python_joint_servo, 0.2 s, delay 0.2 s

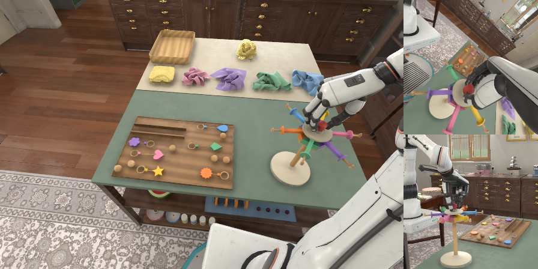R joints 25 20 87 -8 116 -167, 532 -105 1087, 1 1 -100, -17 99 0, 25, tips 21 42 177, 34 88 178, 9 88 177, -14 57 82, -30 58 75. Torso joints 523. Base. Camera 15 174 1588, 60 15 -79, 25 -97 0
arm.servo_j([0.430, 0.354, 1.526, -0.142, 2.019, -2.915])
arm.gripper.move(0.025)
arm.move_thumb(0.021, 0.042, 0.177)
arm.move_index(0.034, 0.088, 0.178)
arm.move_middle(0.009, 0.088, 0.177)
arm.move_ring(-0.014, 0.057, 0.082)
arm.move_little(-0.030, 0.058, 0.075)
torso.move(0.523)
base.move(0.000, 0.000, 0.000)

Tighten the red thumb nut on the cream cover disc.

arm.servo_j([0.453, 0.312, 1.585, -0.049, 1.916, -2.775])
arm.gripper.move(0.011)
arm.move_thumb(0.022, 0.049, 0.175)
arm.move_index(0.033, 0.085, 0.177)
arm.move_middle(0.009, 0.086, 0.176)
arm.move_ring(-0.015, 0.060, 0.080)
arm.move_little(-0.030, 0.059, 0.072)
